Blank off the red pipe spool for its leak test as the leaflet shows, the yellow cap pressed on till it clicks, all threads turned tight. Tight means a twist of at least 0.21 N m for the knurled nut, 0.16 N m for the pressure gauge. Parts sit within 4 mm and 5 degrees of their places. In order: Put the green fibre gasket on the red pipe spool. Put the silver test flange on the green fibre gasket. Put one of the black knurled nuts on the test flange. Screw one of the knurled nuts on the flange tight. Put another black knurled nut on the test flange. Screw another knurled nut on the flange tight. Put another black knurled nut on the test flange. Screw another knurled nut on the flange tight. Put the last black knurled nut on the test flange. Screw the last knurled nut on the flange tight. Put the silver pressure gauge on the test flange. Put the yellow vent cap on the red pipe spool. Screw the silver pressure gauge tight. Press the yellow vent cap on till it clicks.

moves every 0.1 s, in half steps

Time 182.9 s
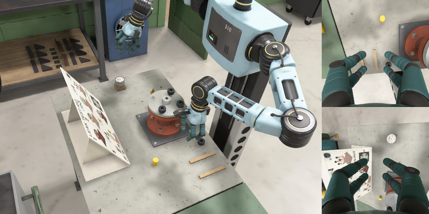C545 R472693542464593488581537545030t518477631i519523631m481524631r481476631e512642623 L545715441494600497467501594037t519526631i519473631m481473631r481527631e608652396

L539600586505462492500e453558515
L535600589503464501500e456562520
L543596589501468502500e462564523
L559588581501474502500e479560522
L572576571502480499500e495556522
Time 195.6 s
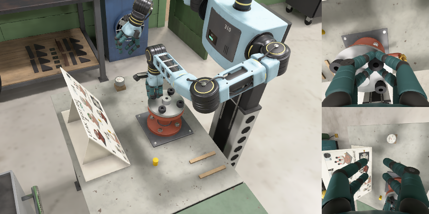C545 R472693543464593488581537545030t518477631i519523631m481524631r481476631e513642623 L508721498500600500483500599000t519506629i519493630m481490630r481510630e548658433

L504498502500656500500
L504498502500656500500
L506498501501656502500
L506498501501656502500
L506498501501656502500
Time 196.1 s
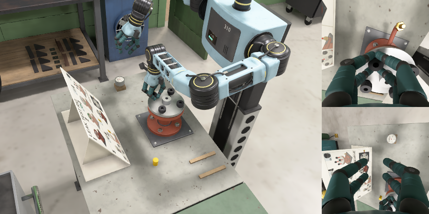C545 R472693543464593488581537545030t518477631i519523631m481524631r481476631e513642623 L507721498500600500580500560000t519506629i519493630m481490630r481510630e547654433

L504498500500656500500
L504498500500656500500
L504498500500656500500
L506498499500656500500
L506498499500650500500
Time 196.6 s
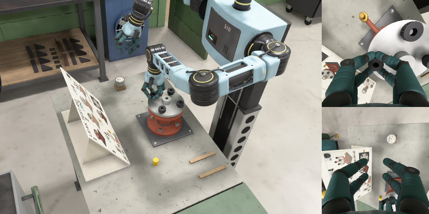C545 R472693543464593488581537545030t518477631i519523631m481524631r481476631e513642623 L508721498500600500590500456000t519506629i519493630m481490630r481510630e547651434

L505498497500608500500
L503498498500560500500
hold
L503498498500506500500
hold
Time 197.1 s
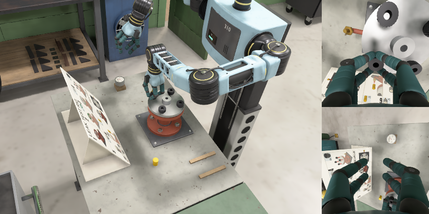C545 R472693543464593488581537545030t518477631i519523631m481524631r481476631e512642623 L508721498500600500560500420000t519506629i519493630m481490630r481510630e546650434

hold
hold
L503498498500492500500t499497499i500509496m500510496r500490496
L503498498500480500500t499503500i500501498m500503498r500497498
L503498498502440499500t499509501i500492500m500495500r500505500e503514498
L503498498502400499500t499511502i500489501m500493501r500508501
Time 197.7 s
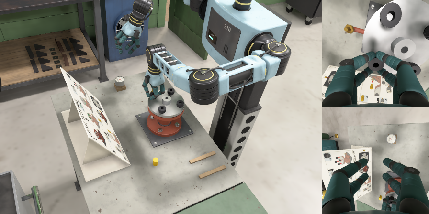C545 R472693543464593488581537545030t518477631i519523631m481524631r481476631e512642623 L508721498500600500568500426001t519509629i519492629m481488630r481511630e546650434

L505500497502368499500t499511502i500489502m500493501r500508501
L503500498500354500500t500507502i500491502r500507501
L504500500500350500500t500502501i500496501m500498501r500503501
L503500501500350500500t500499500i500499500m500499500r500501500
L502498499500350500500i500501500r500499500
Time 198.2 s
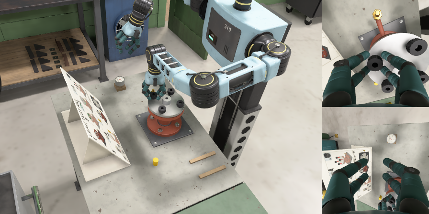C545 R472693543464593488581537545030t518477631i519523631m481524631r481476631e512642623 L508721498500600500599500515023t519519632i519481631m481482631r481519631e547653433

L502498499500350500500m500501500
L503498498500350500500i500501500
L503500498500350500500
L503498498500350500500
L504500500500350500500
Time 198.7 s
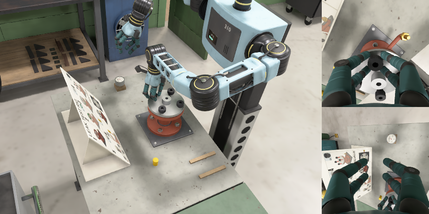C545 R472693543464593488581537545030t518477631i519523631m481524631r481476631e512642623 L508721498500600500535499593021t518518631i519482631m481482631r481518631e548656433

L504500500500350500500
L503500501498350501500e507526503
L503498501500350500500
L503500498500350500500
L503498498500348500500
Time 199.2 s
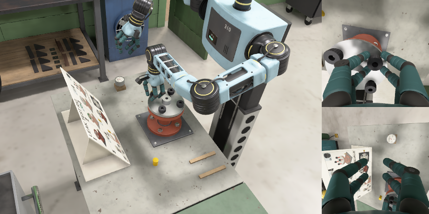C545 R472693543464593488581537545030t518477631i519523631m481524631r481476631e512642623 L508721498500600501436500577021t518518631i519482631m481483631r481518631e549661433

L503500498500348500500
L503500501500350500500
L503500501500350500500
L503498501500350500500
L502498499500350500500
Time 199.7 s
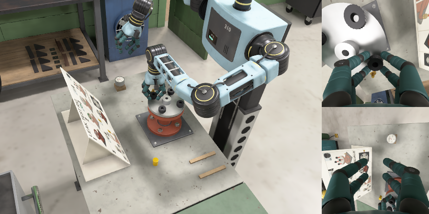C545 R472693543464593488581537545030t518477631i519523631m481524631r481476631e512642623 L508721498500600500402500482021t518518631i519482631m481483631r481518631e551666434

L503498498500350500500
L503500498500350500500
L504500500500350500500
L504500500502350499500
L502500499502350499500e513538518
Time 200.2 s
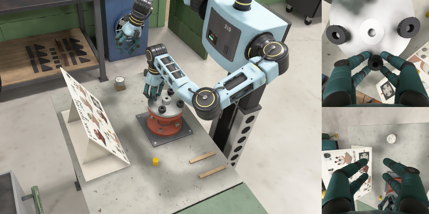C545 R472693543464593488581537545030t518477631i519523631m481524631r481476631e512642623 L508721498500600500468500405021t518518631i519482631m481483631r481518631e553672436

L503500498500356500500
L502500499500396500500
L504500500500442500500
hold
hold
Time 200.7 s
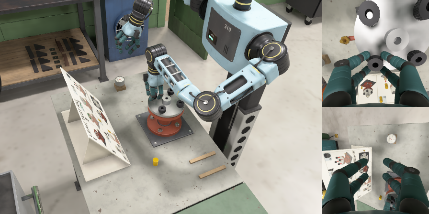C545 R472693543464593488581537545030t518477631i519523631m481524631r481476631e512642623 L508721498500600500533500406021t518518631i519482631m481483631r481518631e555677438

L502498499
hold
L502498499500502500500t500495500i500506500m500506500r500495500
L503498498500506500500
L503498498500520500500t500495500i500506500m500506500r500495500
L503498498500540500500t500495500i500505500r500495500
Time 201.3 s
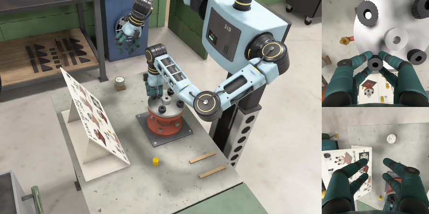C545 R472693543464593488581537545030t518477631i519523631m481524631r481476631e512642623 L508721498500600500528500404011t518513631i519486632m481488632r481514631e555676438

L503500501500572500500t500497499i500505498m500506498r500495498
L503500501500608500500t500494497i500512495m500511495r500489495
L503500501501634502500t500488495i500519491m500518491r500481492
L503498498501650502500
L503496498501654502500m500515493r500485493
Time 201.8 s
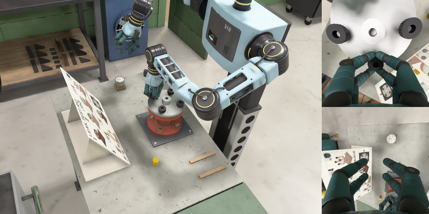C545 R472693543464593488581537545030t518477631i519523631m481524631r481476631e512642623 L508721498500600500450500413000t519507630i519492630m481493630r481508630e553672436

L503496498498658501500t499492496m500514493
L503498498498658501500t499494497i500512495m500511495r500489495
L502498499498658501500t499496498i500510496m500509496r500491496
L502496499500656500500i500508497m500507497r500493497
L502496499500656500500t499497499m500506497r500494497
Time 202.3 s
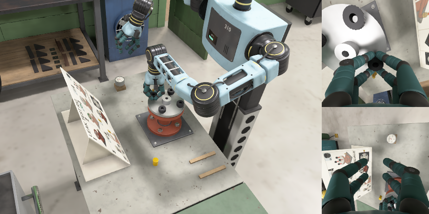C545 R472693543464593488581537545030t518477631i519523631m481524631r481476631e512642623 L508721498500600500400500506000t519508630i519491630m481493630r481508630e550665434

L502498499500656500500i500507497
L502498499500658500500t499497499m500506498r500494498
L502498499500658500500t499498499i500506498m500505498r500495498
L503498501500658500500
L503498501501658502500i500505498m500504498r500496498
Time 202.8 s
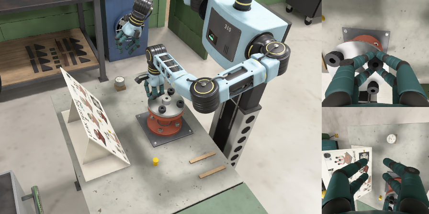C545 R472693543464593488581537545030t518477631i519523631m481524631r481476631e512642623 L508721498500600500460500592001t519508630i519491631m481492630r481508630e549659434

L503498501501658502500
L503498501500658500500t499499500r500497499
L503496501500656500500
L503498501500656500500t499498499m500505498r500496498
L503498501500656500500
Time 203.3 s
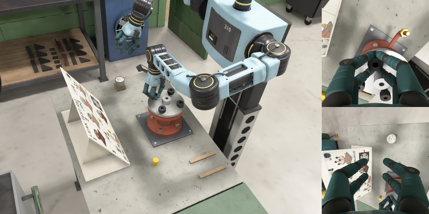C545 R472693543464593488581537545030t518477631i519523631m481524631r481476631e513642623 L508721498500600500564500577001t519508630i519491631m481492630r481509630e548655434

L503498501500658500500t499499500i500504499m500503499r500497499e497490502
L503498501500658500500
L503496501500658500500t499498499i500505498m500504498r500496499
L503498501500658500500t499498499r500496499
L504498500500658500500t499499499i500503498m500502499r500498499
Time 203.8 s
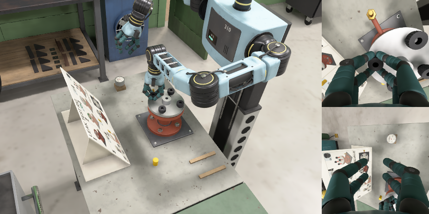C545 R472693543464593488581537545030t518477631i519523631m481524631r481476631e513642623 L508721498499600500599501488002t519508630i519491631m481492630r481509630e547652434

L504498500500658500500t499500500i500502499
L504496500500630500500m500501500r500499500
L504496500500584500500t499498500i500504499m500503499r500497499
Lt499497499i500505498m500504498r500495498
Lt499498499r500496498
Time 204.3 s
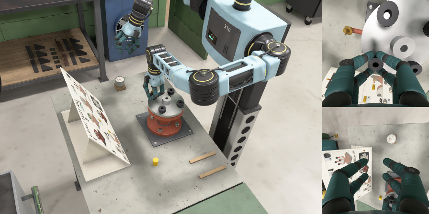C545 R472693543464593488581537545030t518477631i519523631m481524631r481476631e513642623 L508721498500600501560500420002t519508631i519491631m481492630r481509630e547650433

Li500503499m500502499r500497499
Lt499500500m500501500r500498500
R504502500500498500500t500494500i500506500m500505500r500495500 Li500502500r500499500
R504518507504490502500t500487500i500513500m500513500r500487500 L504498500498494501500t499502500i500499500m500498500r500501500
R504542514509478504500 L504498500500480500500t499507500i500494500m500493500r500506500
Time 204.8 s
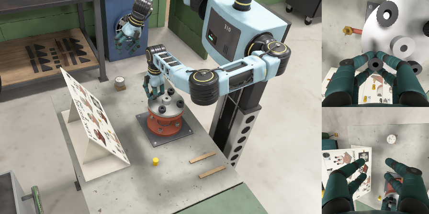C545 R472694543464593488580537547046t518469631i519531632m481530631r481470631e513642623 L508721498500600500561500420003t519509631i519490631m481491631r481509631e547650434

R502570522520458506500 L504498500500440500500t499510500i500491500m500490500r500509500
R502590529529440508500 L503498501500400500500i500491500m500490500r500510500
R500602535534424510500 L502500499500368500500t500506500i500493500m500492500r500508500
R501606537539414509500 L502500499500354500500t500502500i500497500m500497500r500504500
R500606538541410510500 L503498498500350500500r500501500
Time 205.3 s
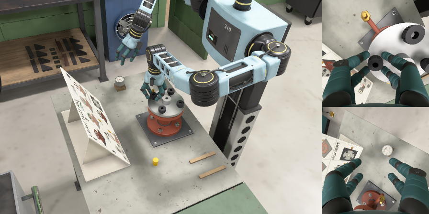C545 R472713549464593491547526584056t518464631i519536631m481536631r481464631e515645625 L508721498500600500599500484023t518520631i519481631m481480631r481520631e547651434

R501604537541408510500 L503498498500350500500
R500604535539414509500 L503498498500350500500r500499500
R502600534535422507500 L503500498501350502500
R503586528526442505500 L502500499501348502500e504520500
R502564522519460505500 L503500501501348502500
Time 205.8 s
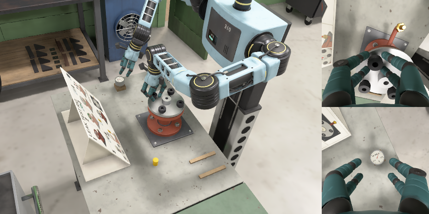C545 R471734556464593494495504600056t518464631i519536631m481536631r481464631e515648624 L508721498500600500563500578023t518520631i519481631m481480631r481519631e547654433

R503538512 L504500500500350500500
L503498498500350500500
L503498498500350500500
L503498498500350500500
L503498501500348500500e508528502
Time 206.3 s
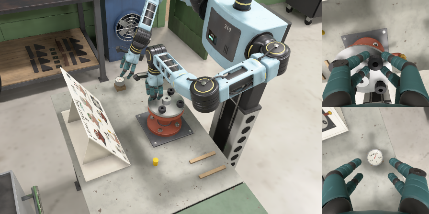C545 R471737558463593495489501599056t518464631i519536631m481536631r481464631e515650624 L508721498500600500463500593023t518520631i519481631m481480631r481519631e548658433

L503500501500348500500
L502500499500348500500
L503500498500350500500
L504500500500350500500
L504500500500350500500
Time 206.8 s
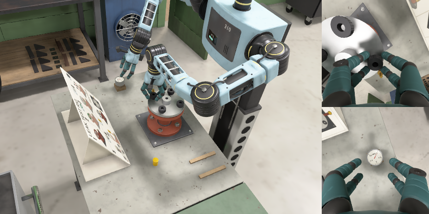C545 R471737558463593495489501599056t518464631i519536631m481536631r481464631e515650624 L508721498500600500401500512023t518520631i519481631m481480631r481519631e550664434

L503500501500350500500
L502498499500350500500
L502498499500350500500
L503498498500350500500
L504500500500348500500
